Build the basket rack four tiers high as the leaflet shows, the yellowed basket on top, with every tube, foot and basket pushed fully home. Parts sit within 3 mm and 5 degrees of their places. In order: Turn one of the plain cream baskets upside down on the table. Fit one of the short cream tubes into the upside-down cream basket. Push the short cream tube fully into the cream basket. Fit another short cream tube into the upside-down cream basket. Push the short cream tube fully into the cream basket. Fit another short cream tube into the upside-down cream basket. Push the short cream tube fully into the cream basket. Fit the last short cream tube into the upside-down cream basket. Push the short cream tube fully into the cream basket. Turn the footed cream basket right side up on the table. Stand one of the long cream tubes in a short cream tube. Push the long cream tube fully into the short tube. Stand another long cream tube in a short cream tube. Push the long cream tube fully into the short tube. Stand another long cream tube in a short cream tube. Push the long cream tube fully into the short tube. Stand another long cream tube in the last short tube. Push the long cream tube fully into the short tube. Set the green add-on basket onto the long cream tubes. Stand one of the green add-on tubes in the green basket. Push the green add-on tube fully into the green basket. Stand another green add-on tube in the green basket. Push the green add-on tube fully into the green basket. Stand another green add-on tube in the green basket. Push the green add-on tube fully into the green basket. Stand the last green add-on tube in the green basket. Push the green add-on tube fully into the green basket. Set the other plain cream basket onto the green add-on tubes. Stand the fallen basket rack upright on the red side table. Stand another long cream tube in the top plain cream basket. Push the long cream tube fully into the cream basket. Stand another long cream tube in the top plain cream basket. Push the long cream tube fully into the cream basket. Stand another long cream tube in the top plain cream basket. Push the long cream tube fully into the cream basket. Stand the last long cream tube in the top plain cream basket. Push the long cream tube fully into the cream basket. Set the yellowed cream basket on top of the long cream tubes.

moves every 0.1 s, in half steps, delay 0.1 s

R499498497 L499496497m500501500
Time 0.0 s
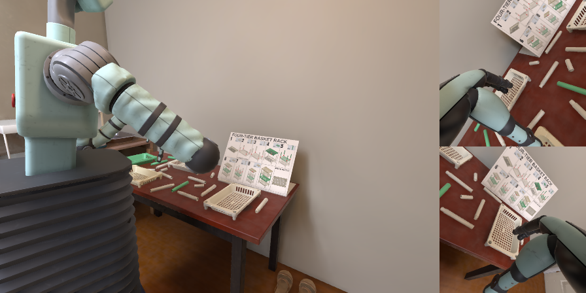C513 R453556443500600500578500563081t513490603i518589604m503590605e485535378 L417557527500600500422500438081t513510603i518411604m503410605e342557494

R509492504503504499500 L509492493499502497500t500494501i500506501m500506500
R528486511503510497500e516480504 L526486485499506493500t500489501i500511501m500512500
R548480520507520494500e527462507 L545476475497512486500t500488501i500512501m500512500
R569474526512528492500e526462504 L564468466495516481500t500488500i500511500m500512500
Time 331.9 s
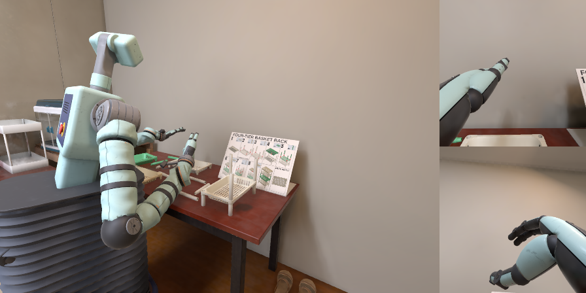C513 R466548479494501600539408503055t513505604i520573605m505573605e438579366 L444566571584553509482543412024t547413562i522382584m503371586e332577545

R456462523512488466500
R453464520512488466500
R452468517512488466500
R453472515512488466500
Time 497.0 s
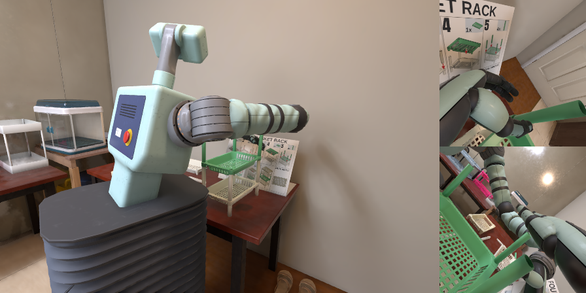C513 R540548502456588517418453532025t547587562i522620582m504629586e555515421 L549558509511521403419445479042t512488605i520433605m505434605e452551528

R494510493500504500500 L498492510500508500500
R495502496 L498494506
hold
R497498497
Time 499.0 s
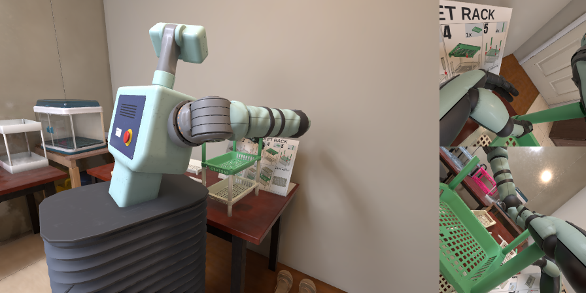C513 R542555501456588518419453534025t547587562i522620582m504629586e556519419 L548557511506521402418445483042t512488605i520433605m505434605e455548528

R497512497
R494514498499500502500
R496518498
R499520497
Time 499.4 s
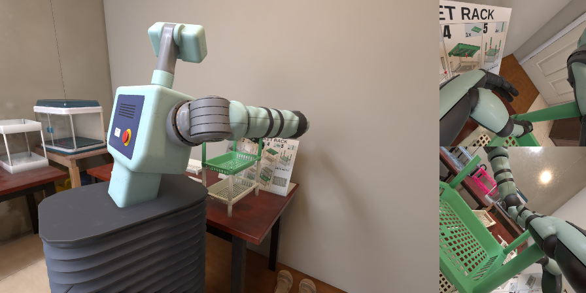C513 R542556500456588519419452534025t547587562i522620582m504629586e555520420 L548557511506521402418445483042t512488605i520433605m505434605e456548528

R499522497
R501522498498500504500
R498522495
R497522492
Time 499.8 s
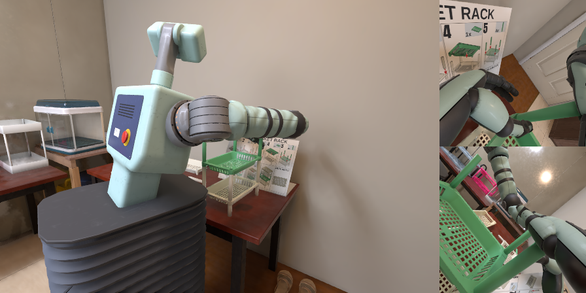C513 R542556500456588518419452534025t547587562i522620582m504629586e555520421 L548557511506521402418445483042t512488605i520433605m505434605e456548528

R502522494
R508522501
R503520508
R496520509
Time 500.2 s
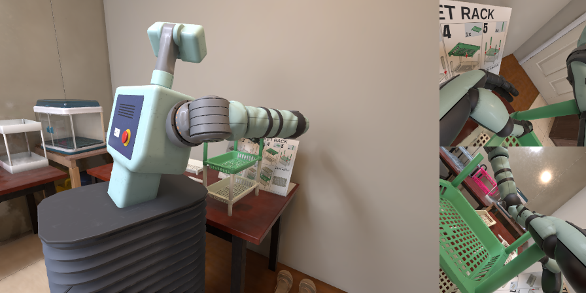C513 R543556500456588518419452534025t547587562i522620582m504629586e555520421 L548557511506521402418445483042t512488605i520433605m505434605e456548528

R490520502
R487520495
R494520493
R500520494
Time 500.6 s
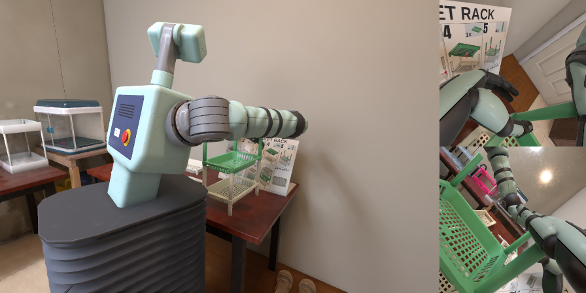C513 R541556501456588518419452534025t547587562i522620582m504629586e555520421 L548557511506521402418445483042t512488605i520433605m505434605e456548528

hold
R499520497
hold
hold
hold
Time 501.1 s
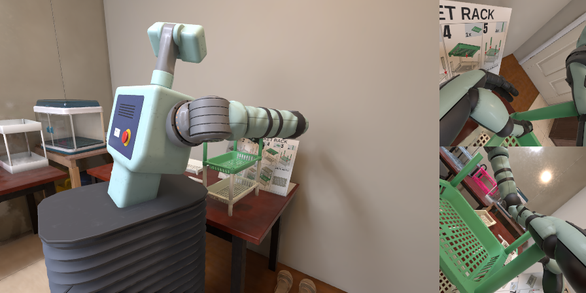C513 R542556501456588518419452534025t547587562i522620582m504629586e555520421 L548557511506521402418445483042t512488605i520433605m505434605e456548528

hold
hold
hold
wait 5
R497520497
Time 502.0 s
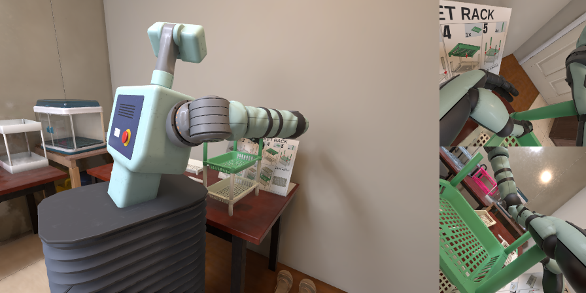C513 R542556501456588518419452534025t547587562i522620582m504629586e555520421 L548557511506521402418445483042t512488605i520433605m505434605e456548528

R498522495
R499524493
R498524495
R499526497
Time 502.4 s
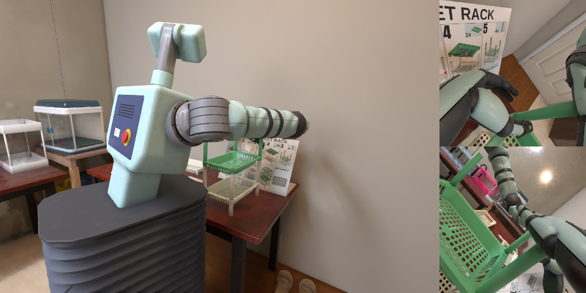C513 R542556500456588519419452534025t547587562i522620582m504629586e555520420 L548557511506521402418445483042t512488605i520433605m505434605e456548528

hold
hold
hold
hold
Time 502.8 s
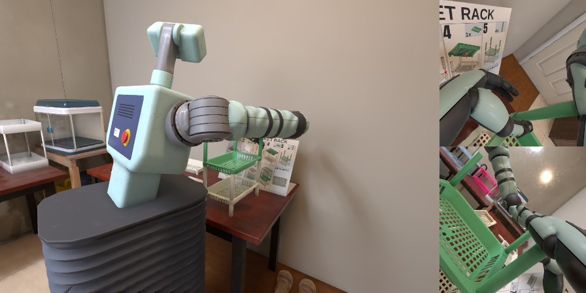C513 R542556500456588518419453534025t547587562i522620582m504629586e555520420 L548557511506521402418445483042t512488605i520433605m505434605e456548528

hold
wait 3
R499526497500500504500
hold
hold
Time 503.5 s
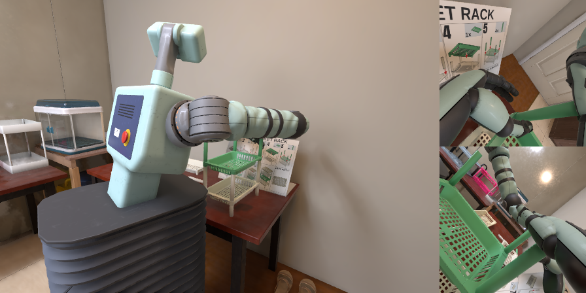C513 R542556500456588519419452534025t547587562i522620582m504629586e555520420 L548557511506521402418445483042t512488605i520433605m505434605e456548528

R496526498
hold
hold
hold
hold
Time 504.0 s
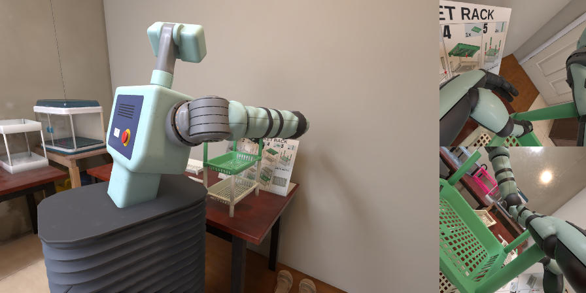C513 R542556500456588519419452534025t547587562i522620582m504629586e555520420 L548557511506521402418445483042t512488605i520433605m505434605e456548528

hold
hold
hold
hold
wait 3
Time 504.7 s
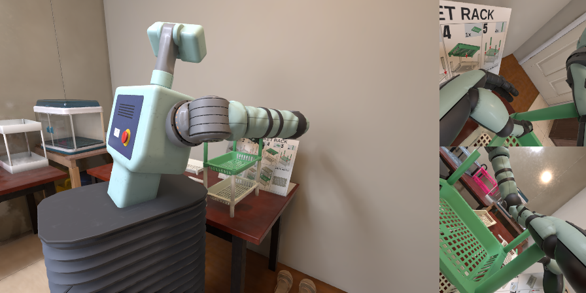C513 R542556500456588519419452534025t547587562i522620582m504629586e555520420 L548557511506521402418445483042t512488605i520433605m505434605e456548528

hold
hold
hold
hold
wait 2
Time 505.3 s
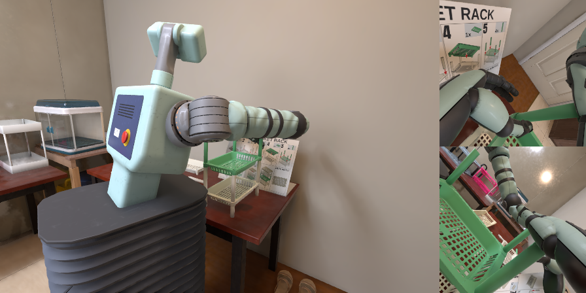C513 R542556500456588519419452534025t547587562i522620582m504629586e555520420 L548557511506521402418445483042t512488605i520433605m505434605e456548528

hold
hold
hold
hold
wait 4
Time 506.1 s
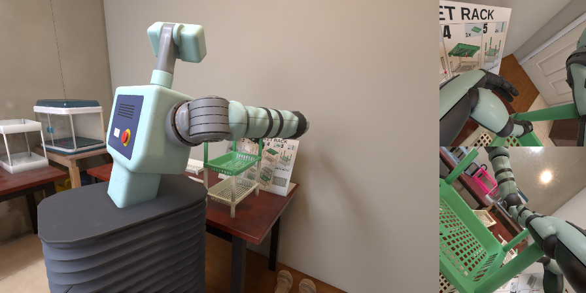C513 R542556500456588519419452534025t547587562i522620582m504629586e555520420 L548557511506521402418445483042t512488605i520433605m505434605e456548528

hold
hold
hold
hold
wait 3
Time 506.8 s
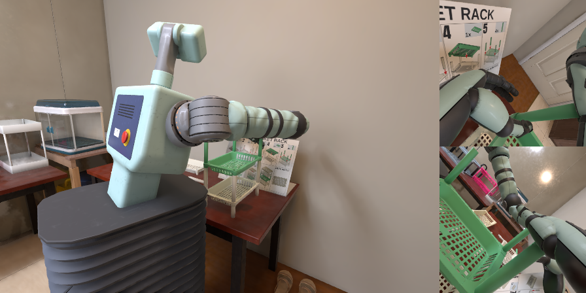C513 R542556500456588519419452534025t547587562i522620582m504629586e555520420 L548557511506521402418445483042t512488605i520433605m505434605e456548528

hold
hold
hold
hold
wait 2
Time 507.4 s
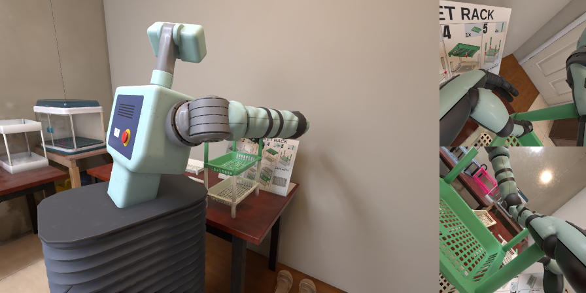C513 R542556500456588519419452534025t547587562i522620582m504629586e555520420 L548557511506521402418445483042t512488605i520433605m505434605e456548528

hold
hold
hold
hold
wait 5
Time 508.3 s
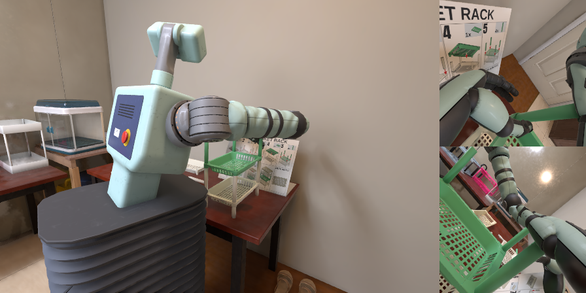C513 R542556500456588519419452534025t547587562i522620582m504629586e555520420 L548557511506521402418445483042t512488605i520433605m505434605e456548528

hold
R500506494 Lt500503500i500497500m500497500
R501482487 Lt500507500i500494500m500493500
R500452474
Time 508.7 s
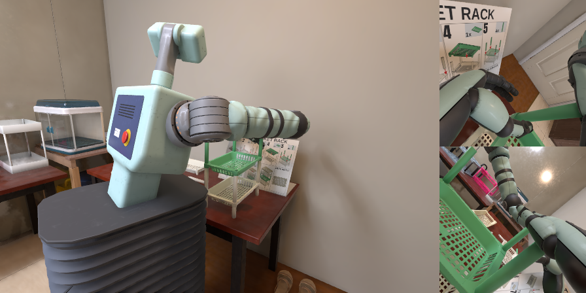C513 R542556499456588518419453534025t547587562i522620582m504629586e556520419 L548558511506521402418445483045t512489605i520432605m505432605e456548528

R501422455502500501500
R503418434
R508424423 L492496499502500501500
R512430418500498500500 L486492514507498503500
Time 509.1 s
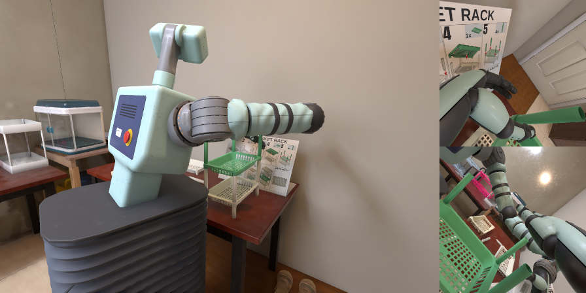C513 R544541489457588519419453534025t547587562i522620582m504629586e562513407 L548557511506521402418445483055t512495605i520428605m505427605e455548528

R512434418e513458432 L476482531513498505500
R512434418e508460434 L460472550522498509500
R511432416 L445466566528496510500
R511432416 L440468572532494511500
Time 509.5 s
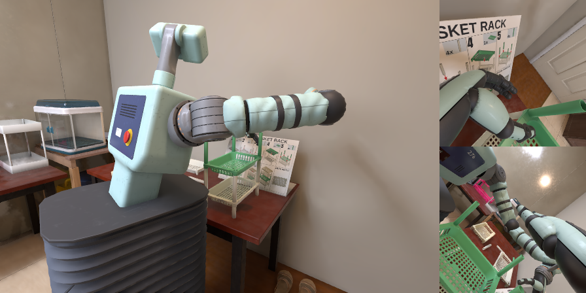C513 R548524469457588520419453534025t547587562i522620582m504629586e565502386 L540552522507537407422444472055t512495605i520427605m505427605e448542536

R510432418 L439474574531496513500
R512432418 L441482575531496513500
R515434417 L441488575534496512500
R514436419497500503500 L439494574534496512500
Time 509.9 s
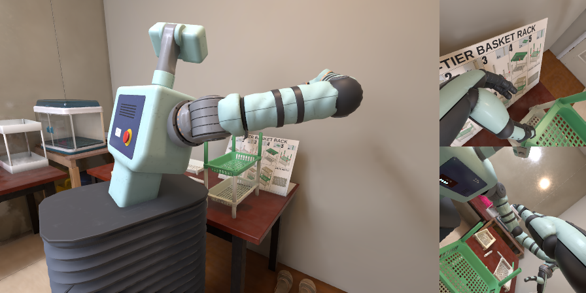C513 R550512453457588520419453534025t547587562i522620582m504629586e564497374 L528549537507556418428445457055t512495605i520427605m505427605e441535541

R509438426498500504500 L440498572533496514500e471480514
R506454444498500504500 L440504572533496514500
R504470465 L440510572534496512500
R502484484 L442516573532496511500
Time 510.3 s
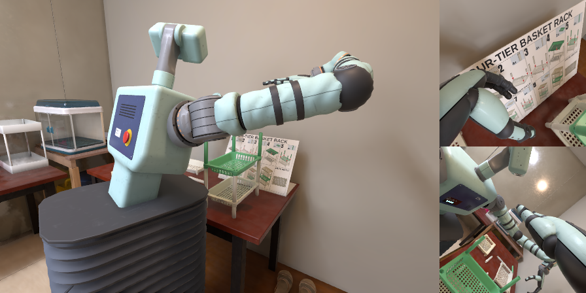C513 R553501439455587519420451535025t547587562i522620582m504629586e561493363 L515550554503576435435452441055t512495605i520427605m505427605e432529545

L442522571531496513500
L443528570531494513500
L444532568532494511500
L445536566532496511500
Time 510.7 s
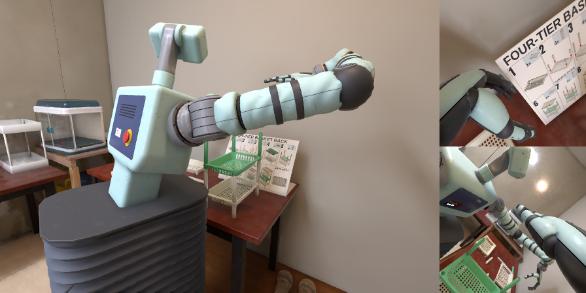C513 R553500438455587519420451535025t547587562i522620582m504629586e561492362 L502556571498589455442462428055t512495605i520427605m505427605e423528547

L445540564532496511500
L448544563530496510500
L448546563530496512500
L449550561530496512500
